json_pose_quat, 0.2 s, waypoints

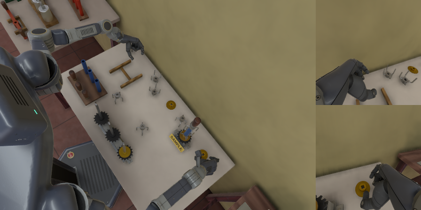R 665 -175 788, 19 51 -84, 93 -35 0, 25, tips 17 19 107, 17 75 107, 6 43 74, -10 40 66, -22 39 60. L 498 462 873, 15 -55 -82, -97 -26 0, 32, tips 15 -14 125, 15 -80 125, 6 -44 75, -10 -40 66, -22 -39 59. Base. Camera 255 -243 1946, 22 33 -92, 94 -33 10
{"right": {"position": [0.665, -0.175, 0.788], "rotation": [0.163, -0.789, -0.544, -0.233], "gripper": 0.025, "thumb": [0.017, 0.019, 0.107], "index": [0.017, 0.075, 0.107], "middle": [0.006, 0.043, 0.074], "ring": [-0.010, 0.040, 0.066], "little": [-0.022, 0.039, 0.060]}, "left": {"position": [0.498, 0.462, 0.873], "rotation": [0.183, 0.756, -0.581, 0.239], "gripper": 0.032, "thumb": [0.015, -0.014, 0.125], "index": [0.015, -0.080, 0.125], "middle": [0.006, -0.044, 0.075], "ring": [-0.010, -0.040, 0.066], "little": [-0.022, -0.039, 0.059]}, "base": [0.000, 0.000, 0.000]}

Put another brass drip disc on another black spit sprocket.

{"right": {"position": [0.669, -0.175, 0.787], "rotation": [0.160, -0.797, -0.533, -0.235], "thumb": [0.016, 0.019, 0.106], "middle": [0.006, 0.043, 0.073], "little": [-0.021, 0.039, 0.059]}, "left": {"gripper": 0.033, "thumb": [0.015, -0.015, 0.125], "ring": [-0.010, -0.041, 0.066], "little": [-0.021, -0.039, 0.059]}}
